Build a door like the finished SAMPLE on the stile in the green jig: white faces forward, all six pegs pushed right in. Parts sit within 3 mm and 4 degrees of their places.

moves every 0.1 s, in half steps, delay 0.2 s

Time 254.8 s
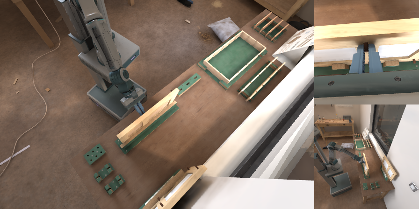C567 R492703320545574451426500433006e431612415

R498500501
R495500504500500500512
hold
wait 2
R499500503
R497500505
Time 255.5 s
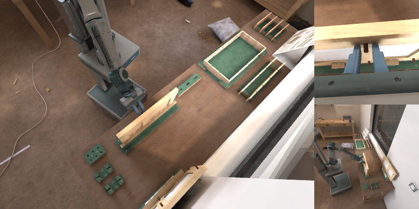C567 R491703321545574451426500433018e431612415

R494500508
R491500511
R489500512
R487498513
R486500515
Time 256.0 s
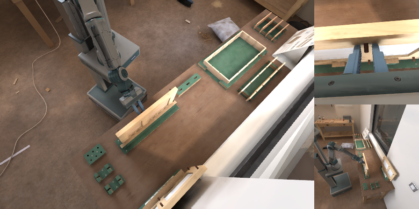C567 R490703323545574450426500433018e430611418

R481500521
R478500528501500502510
R472498543506500504500
R468496558511500509513
R461494574517500513500
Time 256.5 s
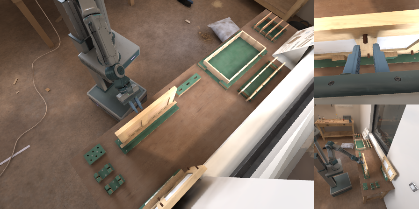C567 R485703328544575451426500433028e429609424

R457494581518502515508
R459496574518502515500
R468498558514500512500
R481500531509500508500
R492500513
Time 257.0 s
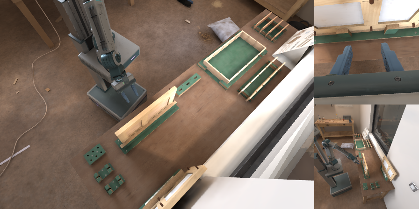C567 R476702346535585461425500434050e430608441

hold
hold
hold
hold
hold
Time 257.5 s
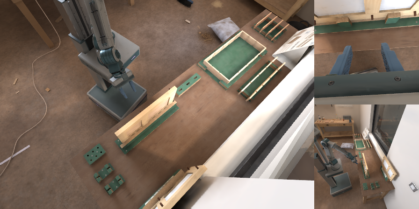C567 R474702348533587463425500434050e430608443

hold
hold
hold
hold
hold
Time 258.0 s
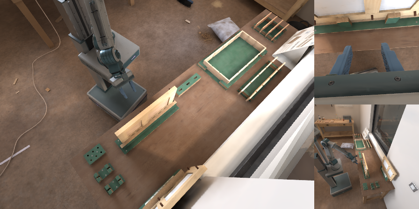C567 R474702348533587463425500434050e430608443

done
